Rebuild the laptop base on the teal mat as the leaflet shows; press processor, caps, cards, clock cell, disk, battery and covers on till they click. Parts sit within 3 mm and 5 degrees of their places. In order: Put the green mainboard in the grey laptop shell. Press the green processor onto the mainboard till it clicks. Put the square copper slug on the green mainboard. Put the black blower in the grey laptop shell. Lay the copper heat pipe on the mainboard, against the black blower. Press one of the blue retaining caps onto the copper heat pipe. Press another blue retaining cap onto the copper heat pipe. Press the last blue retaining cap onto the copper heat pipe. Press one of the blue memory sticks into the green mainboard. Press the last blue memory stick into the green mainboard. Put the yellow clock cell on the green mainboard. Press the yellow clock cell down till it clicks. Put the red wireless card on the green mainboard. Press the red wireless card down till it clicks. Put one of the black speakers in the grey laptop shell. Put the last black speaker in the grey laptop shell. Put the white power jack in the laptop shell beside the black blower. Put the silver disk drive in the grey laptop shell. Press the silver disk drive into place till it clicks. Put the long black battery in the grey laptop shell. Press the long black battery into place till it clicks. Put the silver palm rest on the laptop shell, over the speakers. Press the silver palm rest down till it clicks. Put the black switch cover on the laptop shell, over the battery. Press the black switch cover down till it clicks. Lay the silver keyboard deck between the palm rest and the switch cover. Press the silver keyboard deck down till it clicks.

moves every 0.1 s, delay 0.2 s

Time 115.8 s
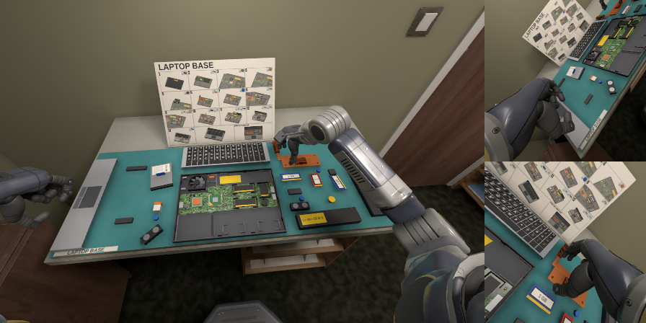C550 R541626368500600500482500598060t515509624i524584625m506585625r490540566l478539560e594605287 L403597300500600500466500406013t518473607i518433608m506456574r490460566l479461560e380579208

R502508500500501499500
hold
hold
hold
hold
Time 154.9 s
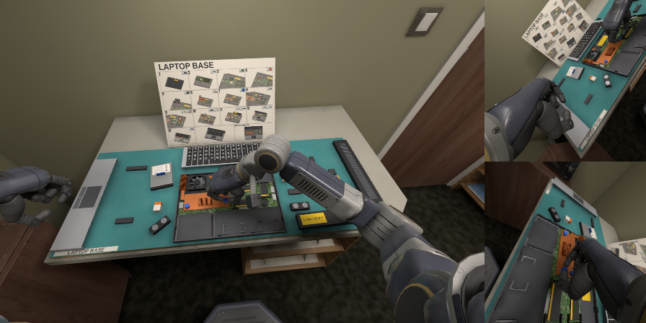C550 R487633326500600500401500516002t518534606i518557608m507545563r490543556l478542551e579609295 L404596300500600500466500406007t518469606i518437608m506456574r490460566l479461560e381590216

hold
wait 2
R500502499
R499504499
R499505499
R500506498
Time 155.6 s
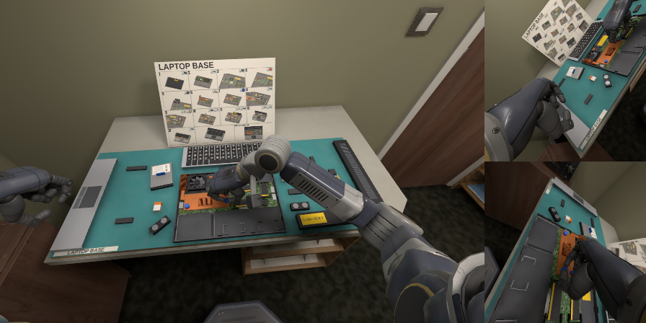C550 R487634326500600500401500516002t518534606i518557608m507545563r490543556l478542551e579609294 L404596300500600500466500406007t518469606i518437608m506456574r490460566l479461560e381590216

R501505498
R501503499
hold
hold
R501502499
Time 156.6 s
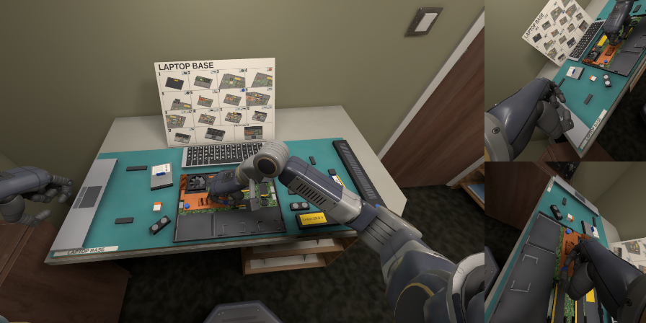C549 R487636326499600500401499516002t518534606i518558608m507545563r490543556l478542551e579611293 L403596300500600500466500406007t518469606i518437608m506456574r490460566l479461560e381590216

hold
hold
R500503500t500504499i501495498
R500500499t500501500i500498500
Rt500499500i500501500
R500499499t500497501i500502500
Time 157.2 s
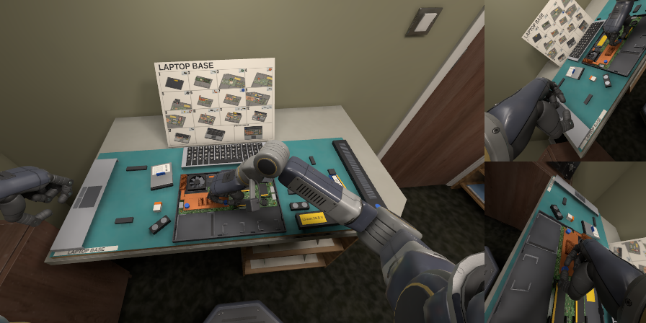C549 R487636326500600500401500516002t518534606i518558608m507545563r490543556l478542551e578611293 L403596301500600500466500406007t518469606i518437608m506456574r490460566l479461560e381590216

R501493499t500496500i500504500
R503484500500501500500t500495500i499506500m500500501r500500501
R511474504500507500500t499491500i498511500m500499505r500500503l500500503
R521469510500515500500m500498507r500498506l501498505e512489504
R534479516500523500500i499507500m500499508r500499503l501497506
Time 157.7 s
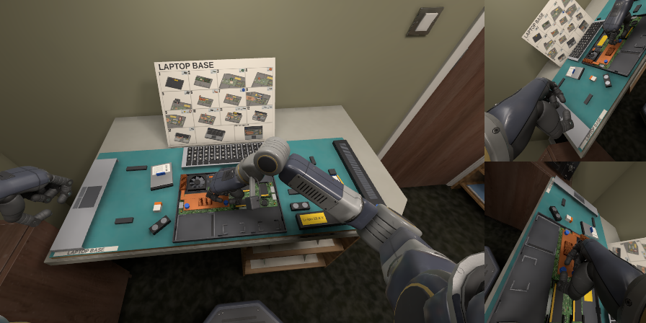C550 R488632326500600500402500518010t518529606i518563608m507545564r490543556l478542551e580609295 L404596300500600500466500406007t518469606i518437608m506456574r490460566l479461560e381590216

R544493520500530500500r500498505
R548499522500533500500m500500504r500499504l500500502
R548500522500533500500r500498503l500500502
R548500522500533500500r500500502e511506481
R548500523500533499500r500500502e509504485
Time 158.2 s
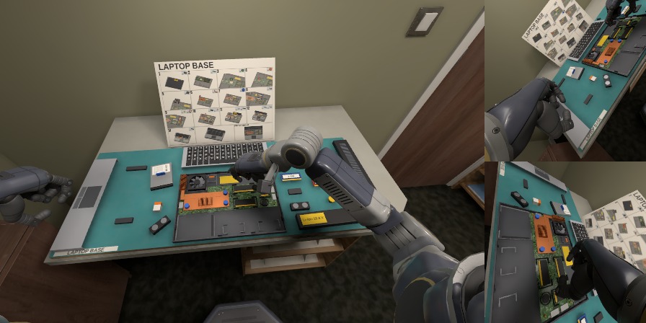C550 R508625337500600500423500564020t517523606i517572608m507543573r490541564l478540558e588611285 L403596300500600500466500406007t518469606i518437608m506456574r490460566l479461560e381590216

R548500523500533499500e505503489
R546502522500533499500e503503491
R541511519500529499500e500506489
R533520515500523500500e497510487
R519522508500513500500
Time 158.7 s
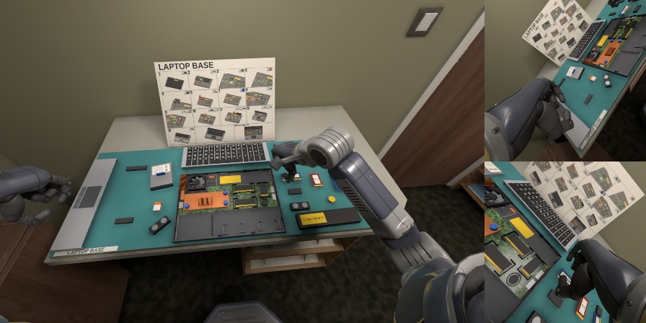C550 R534626349500600500474500597020t517523606i517572608m507543574r490540566l478539559e591614278 L403596300500600500466500406007t518469606i518437608m506456574r490460566l479461560e381590216

R506518502501504499500
R500510500
R500503499
hold
hold
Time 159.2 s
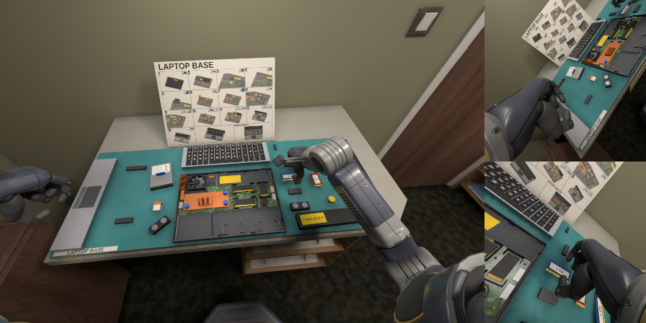C550 R540634353500600500491500600020t517523606i517572608m507543574r490540566l478539559e589617273 L403596300500600500466500406007t518469606i518437608m506456574r490460566l479461560e381590216

R500503499
R500506499
R500510498
R500511498
R500509499
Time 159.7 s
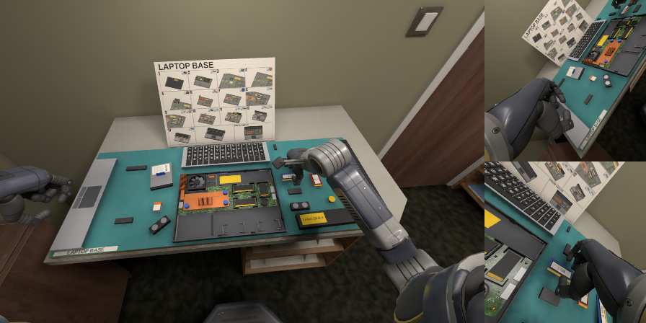C550 R540637352500600500490500600020t517523606i517572608m507543574r490540566l478539559e589619271 L403596300500600500466500406007t518469606i518437608m506456574r490460566l479461560e381590216

R500506499
hold
R501501499
hold
hold
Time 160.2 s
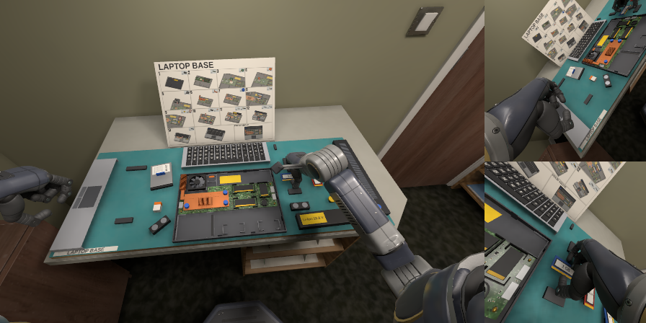C550 R540640352500600500490500600020t517523606i517572608m507543574r490540566l478539559e588620270 L403596300500600500466500406007t518469606i518437608m506456574r490460566l479461560e381590216

Rt501504501i501496500
Rt501505500i501495500
Ri501495500
Ri500495500
Rt500498500i500498499
Rt499501499i500497498m500500498r500500498l501500499
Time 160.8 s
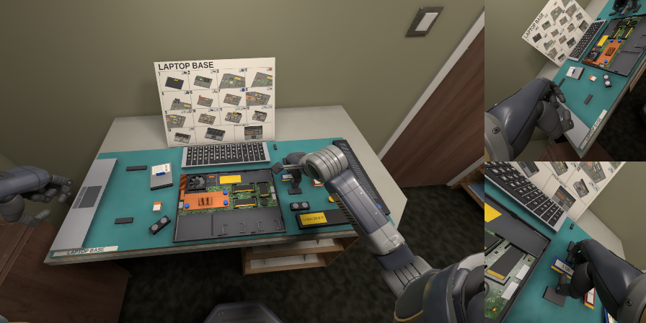C550 R540640352500600500490500600014t517526606i517568608m507543574r490540566l478539559e588620270 L403596300500600500466500406007t518469606i518437608m506456574r490460566l479461560e381590216

Rt500504498i501495497m500500497r500500497l501500497
Rt500503499i501498499m500500497
Rt500504499i501496499m500500497r500500497
Rt500505499i501495499m500500497r500500497l500500498
Rt500505498i500494498m500500497l500500498
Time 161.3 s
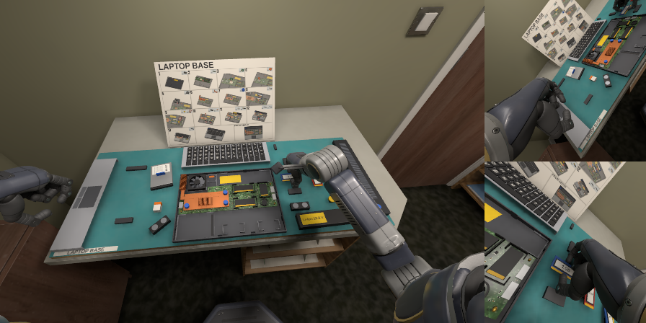C550 R540640352500600500490500600014t517526606i518567607m507543571r490540563l479539556e588620270 L403596300500600500466500406007t518469606i518437608m506456574r490460566l479461560e381590216

Rt500506498i500493498m500500497r500500497l500501498
hold
Rm500500497r500501497l500501498
hold
R501497500
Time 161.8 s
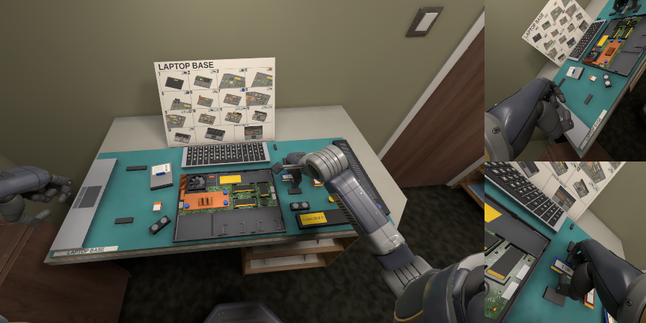C550 R540640352500600500490500600014t517526607i517567608m507543567r490540559l479540554e588620270 L403596300500600500466500406007t518469606i518437608m506456574r490460566l479461560e381590216

R501491500i501493497m500501498r500501498l500501498
R495483498
R486475495e503488521
R471477490m500501499r499501499
R455488486
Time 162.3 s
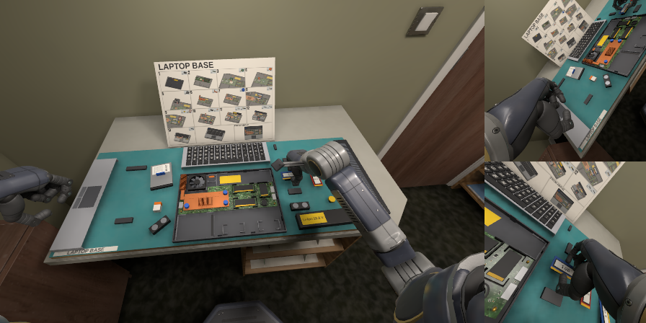C550 R538635352500600500490500600014t517526607i517567608m507544563r490542556l478542551e588617275 L403596300500600500466500406007t518469606i518437608m506456574r490460566l479461560e381590216

R445497483
R442499481e473496529
R447501482e473495526
R455504485e473496520
R469507490
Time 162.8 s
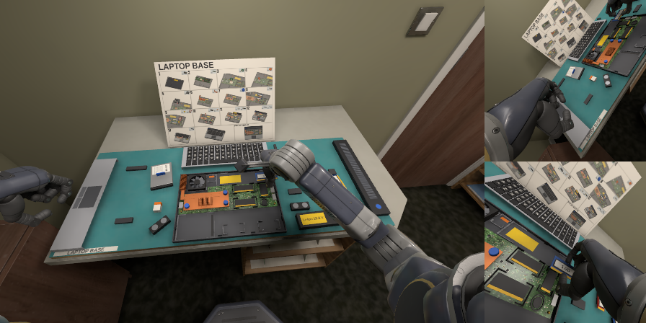C550 R512630344500600500490500600015t517526607i517567608m507545563r490542556l478542551e576615289 L404596300500600500466500406007t518469606i518437608m506456574r490460566l479461560e381590216

R485509494
R496508497
R500504499
hold
hold
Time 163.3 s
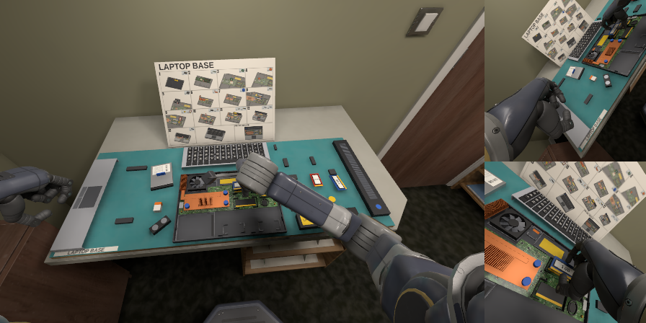C550 R500634340500600500491500600015t517526607i517567608m507545563r490542556l478542551e571616291 L404596300500600500466500406007t518469606i518437608m506456574r490460566l479461560e381590216

hold
R501501499499500501500
R502503499499500502500
R502505500499500502500
R502507499499501503500
R501507499
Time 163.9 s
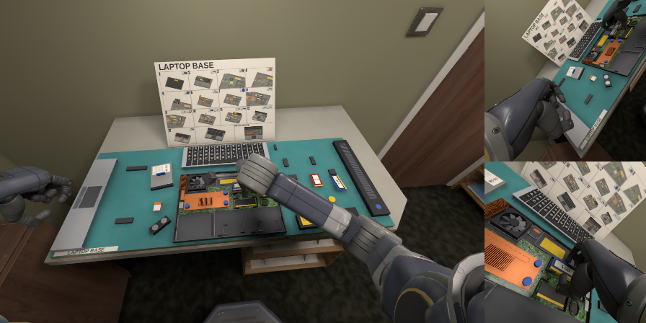C550 R500635340498600499490501600015t517526607i517567608m507545563r490542556l478542551e571617290 L404596300500600500466500406007t518469606i518437608m506456574r490460566l479461560e381590216

R501506499500500501500
R501505500
hold
R501501499
hold
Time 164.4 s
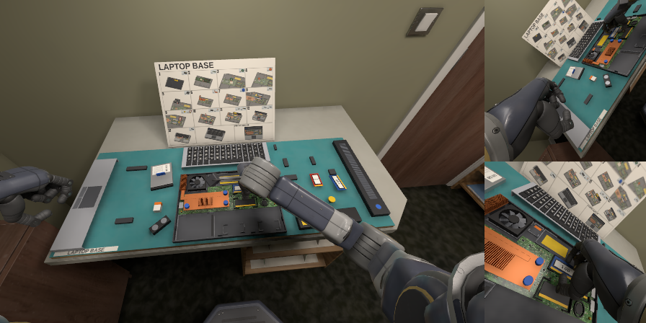C549 R500639341496600498491501600015t517526607i517567608m507545563r490542556l478542551e572618287 L404596300500600500466500406007t518469606i518437608m506456574r490460566l479461560e381590216

hold
R501502499t501510497i502490496r500501500
R501504499t501511496i502488495
R501506499
R501507499
R501508499
R501509499
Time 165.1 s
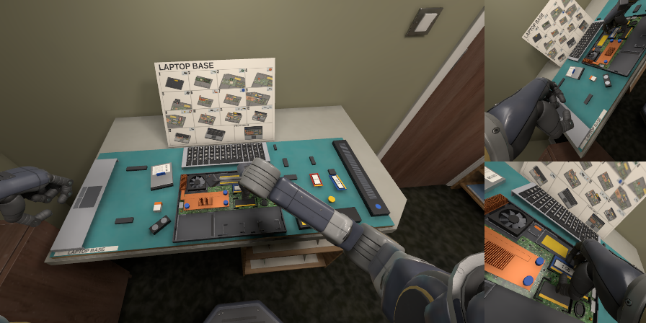C549 R500639341496600499491501600014t517526606i517566607m507545563r490543556l478542551e572619287 L403596301500600500466500406007t518469606i518437608m506456574r490460566l479461560e381590216

hold
hold
R501504499t500506498i501494498
R501500499t500500501i500499500
Rt500498500i500501500
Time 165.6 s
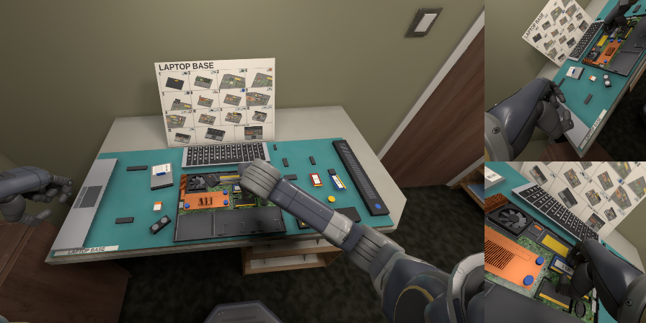C549 R500639341496600499491501600014t517526606i517566607m507545563r490543556l478542551e572619287 L403596301500600500466500406007t518469606i518437608m506456574r490460566l479461560e381590216

R501499499t500496501i500502500
R501493499i500503500
R502483499500499500500t500498500e502492510
R509469500500496501500i500502500m500499503r500499502l500499502e508488514
R519462501500490501500m500498507r500497504l500499503e515487509
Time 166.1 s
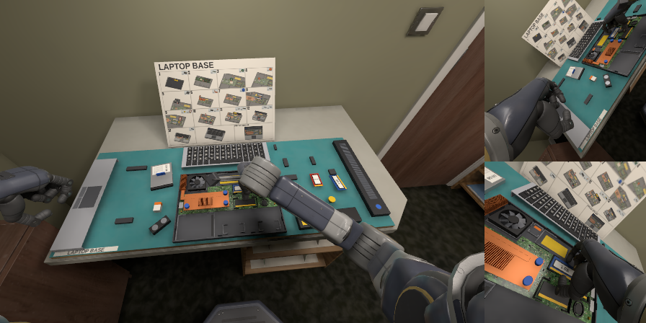C550 R501636340496600498490502600020t517523607i517569607m507545563r490543556l478542551e572617289 L404596300500600500466500406007t518469606i518437608m506456574r490460566l479461560e381590216

R537473502499480502500m500498507r500498506l501497504e532494488
R553489503499471502500i499501500m500499507r500499503l501499505e543500467
R561498503499467503500m500500505r500500502e542501461
R561499504499466503500r500500502l500500503e535495468
R560500504498466503500
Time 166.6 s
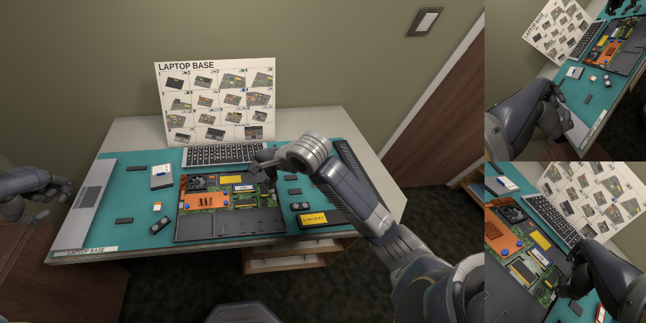C550 R522625342494600495452502588019t517523606i517571607m507543572r490541561l479539557e589614280 L404596300500600500466500406007t518469606i518437608m506456574r490460566l479461560e381590216

R560500504497466502500r500500502l500500502
R560500504497466502500r500500502
R559499504498466502500m500500501r500500502
R559499504498466502500r500500502l501500501
R557502504497466501500
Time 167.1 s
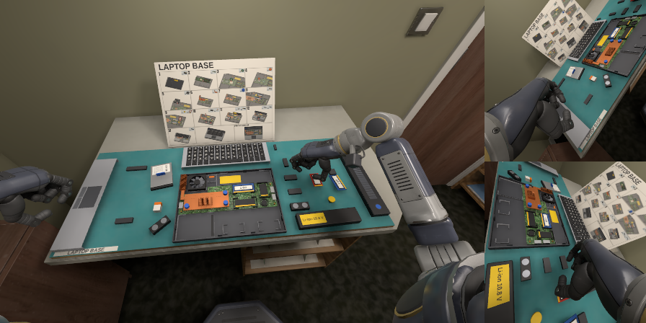C550 R555625344496599487409502542019t517523606i517571607m507543574r490540565l478539559e601605276 L403596300500600500466500406007t518469606i518437608m506456574r490460566l479461560e381590216

R548512503498471500500
R537521502499478500500e502482516
R521523500499487499500e500491509
R507519499
R500511499
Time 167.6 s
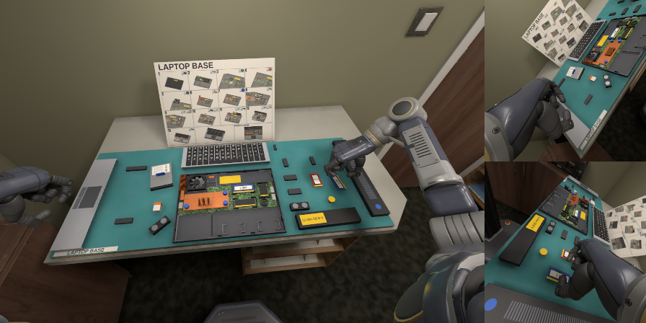C550 R578632346501599483400500497019t517523606i517571607m507543574r490540566l479539560e604595284 L403596300500600500466500406007t518469606i518437608m506456574r490460566l479461560e381590215

hold
R500500499500500500500
hold
hold
R499502500
R499506500
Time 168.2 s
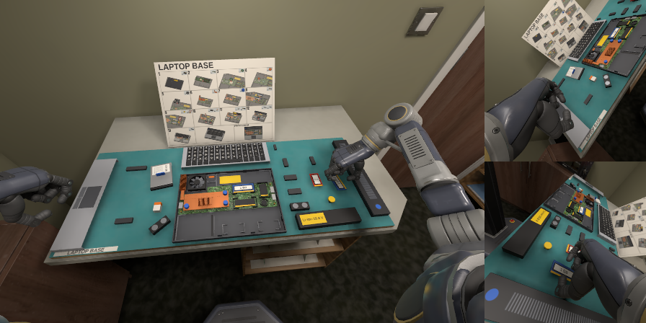C550 R578635346502598483400501496019t517523606i517571607m507543574r490540566l479539560e604595285 L403596300500600500466500406007t518469606i518437608m506456574r490460566l479461560e381590216

R499509499
R500510499
R500509499501499500500
R500506499
R500502499500500500500
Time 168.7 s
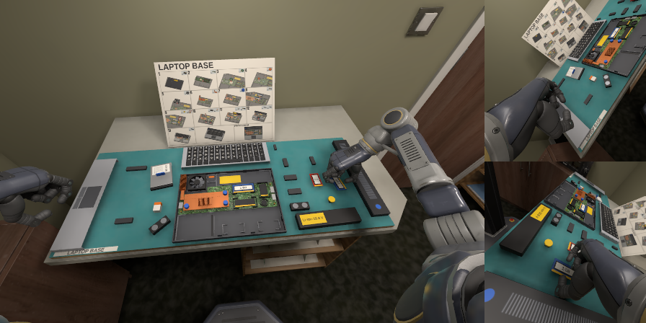C550 R577640346502599483400501496019t517523606i517571607m507543574r490540566l479539560e603597284 L403596300500600500466500406007t518469606i518437608m506456574r490460566l479461560e381590216

Rt499500500
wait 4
R499500499
hold
hold
hold
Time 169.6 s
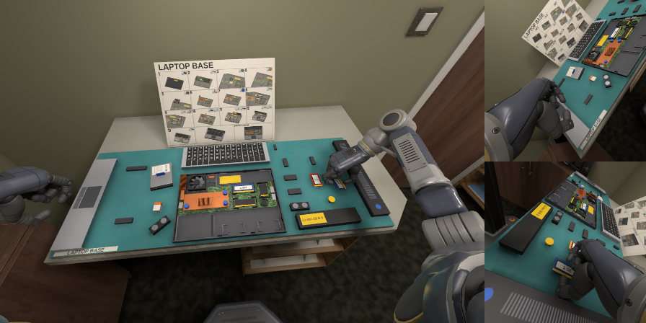C550 R577641346502599483400501496019t516523606i517571607m507543574r490540566l479539560e602597284 L403596300500600500466500406007t518469606i518437608m506456574r490460566l479461560e381590216

Rt501505500i501495500
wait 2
Rt500498500i499500500
Rt500500499i500498499m500500499l500500499
Rt500502499i500497499m500500497r500500497l500500497
hold
Rt500503499i500496499m500500497r500500497
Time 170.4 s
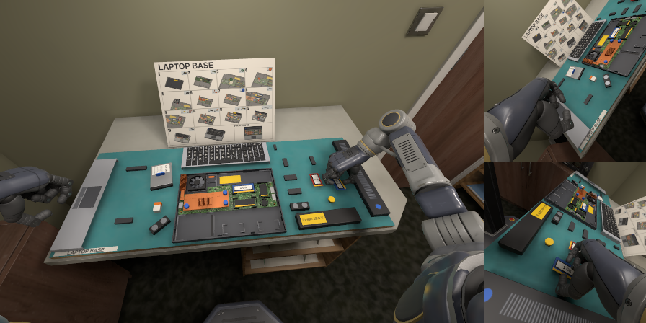C550 R577641346502599483400501496015t517525606i517567607m507543574r490540566l479539559e602597284 L403596300500600500466500406007t518469606i518437608m506456574r490460566l479461560e381590216

Rt500504499i501495499m500500497r500500497l500500498
Ri501494498m500500497l501501498
Rt500505499i501493498m500500497r500500497l501501498
R500497499t500506498m500500497r500500497l501501498
R500491499
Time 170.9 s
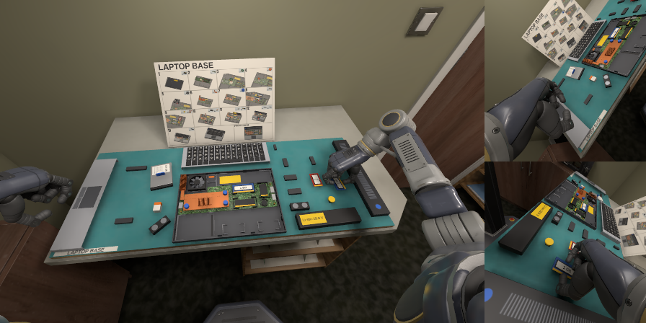C550 R577640346502599483400501496014t517526606i517567608m507543569r490540561l479540555e602597285 L403596300500600500466500406007t518469606i518437608m506456574r490460566l479461560e381590216

R496482498501503500500i501493497m500500497r500501497l500500498
R488474496501507500500
R474477492501515500500m500501497l500500498e503509485
R457488487502525499500e498524474
R446496485503531499500r500501499l500501499e491533469
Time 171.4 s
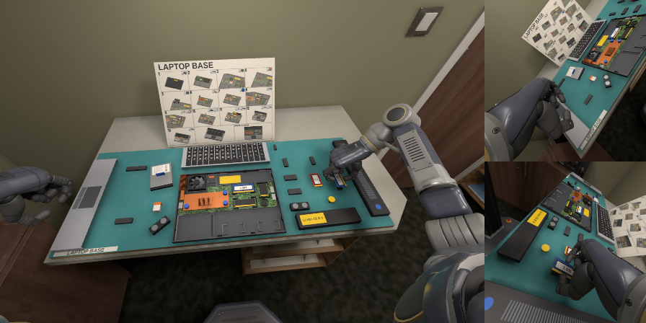C550 R573632345501599484400501504014t517526607i517567608m507543565r490541557l479540553e604599281 L403596300500600500466500406007t518469606i518437608m506456574r490460566l479461560e381590215

R442498485504533499500
R442498485504533499500
R442499484503533499500m500501499r499501499
R441499484503533498500
R441499485503533498500
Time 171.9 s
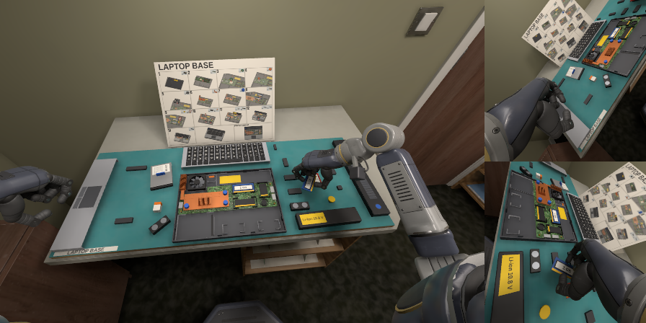C550 R544630338496600491419502558014t517526607i517567608m507544563r490542556l478541551e595616267 L403596300500600500466500406007t518469606i518437608m506456574r490460566l479461560e381590216

R443499486503533498500
R446499486502531497500e470505529
R451500487501529497500e471496541
R457503489501526497500e467494541
R467506492501521498500e468496529
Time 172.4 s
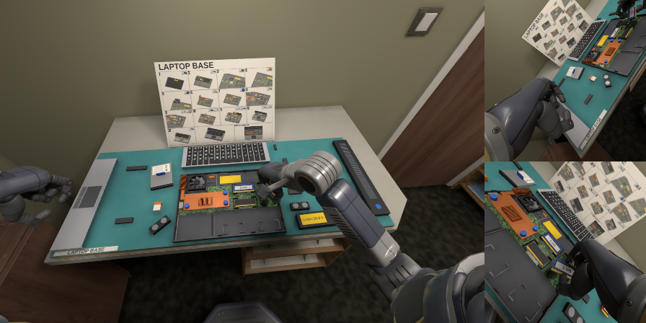C549 R512630330498600497466502594015t517526607i517567608m507545562r490543556l478541551e579621278 L403596300500600500466500406007t518469606i518437608m506456574r490460566l479461560e381590216

R481509495501512499500
R494509497501504500500
R500505498
hold
hold
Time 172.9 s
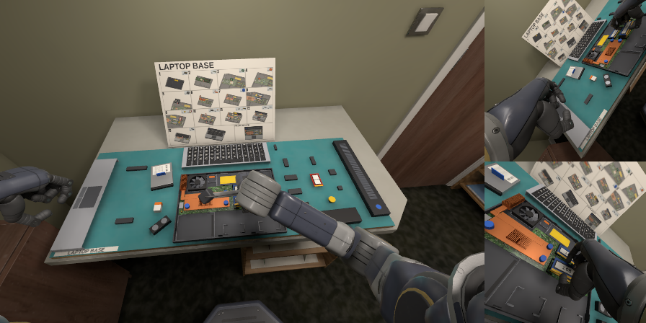C550 R500634328500600499491501600015t517526607i517567608m507545562r490543556l478541551e570621284 L404596300500600500466500406007t518469606i518437608m506456574r490460566l479461560e382590216

hold
R501501500500501502500
R502503500499501505500
R502506499498502508500
R503507499498502509500
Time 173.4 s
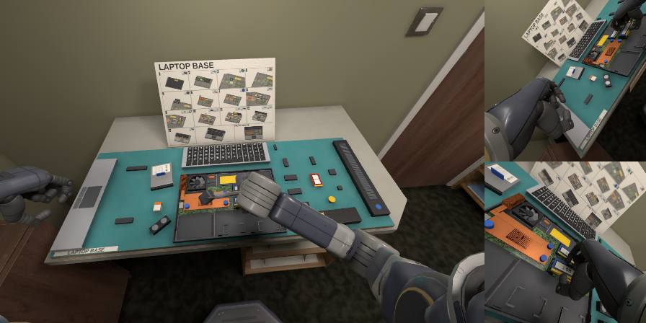C550 R500635328498600499491501600015t517526607i517567608m507545562r490543556l478541551e570622282 L404596300500600500466500406007t518469606i518437608m506456574r490460566l479461560e381590216

R502507499499501507500
R501506499500501504500
R501504500
R501503500
hold
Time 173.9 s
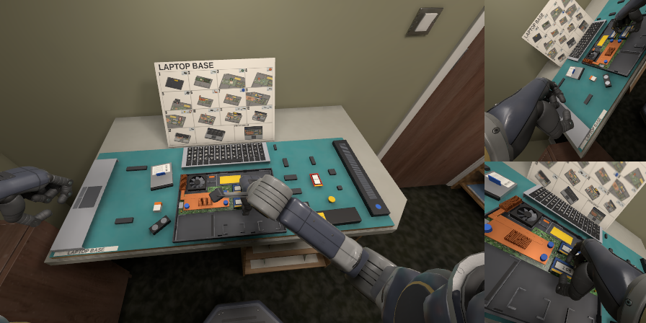C549 R500638328486599497494503600015t517526607i517567608m507545562r490543556l478541551e572626274 L404596300500600500466500406007t518469606i518437608m506456574r490460566l479461560e381590216

hold
R501503499t501509496i502490496m500500501
R501504499t501511496i502489495
R501506499
R500508499
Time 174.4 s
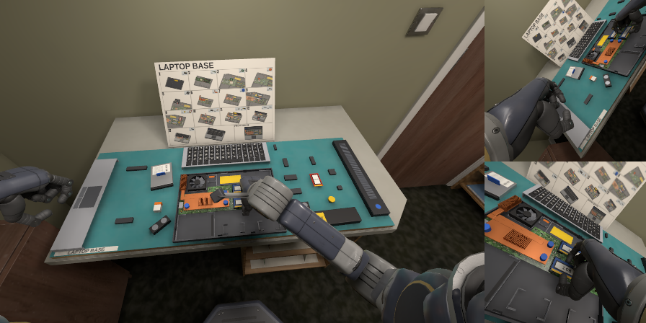C549 R500639328486599497494502600015t517526606i517567608m507545563r490543556l478541551e572626273 L403596301500600500466500406007t518469606i518437608m506456574r490460566l479461560e381590216

R500509499m500500499
R501509500
R501509500
hold
hold
